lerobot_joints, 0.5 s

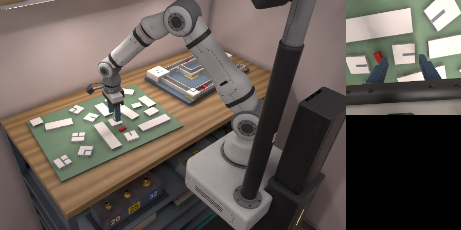R joints -25 36 100 0 44 125, 555 233 937, -1 0 -100, 99 -17 -1, 60. Torso joints 532. Base. Camera -368 762 1744, 58 -54 -61, -66 -75 4
{"j1.pos": -25.1, "j2.pos": 36.2, "j3.pos": 100.3, "j4.pos": 0.4, "j5.pos": 43.9, "j6.pos": 124.6, "grip.pos": 55, "t1.pos": 532.5, "forward.pos": 0.0, "left.pos": 0.0, "turn_left.pos": 0.0}

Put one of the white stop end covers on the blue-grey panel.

{"j1.pos": -25.0, "j2.pos": 39.3, "j3.pos": 100.9, "j4.pos": 0.5, "j5.pos": 40.1, "j6.pos": 124.4, "grip.pos": 55, "t1.pos": 532.5, "forward.pos": 0.0, "left.pos": 0.0, "turn_left.pos": 0.0}
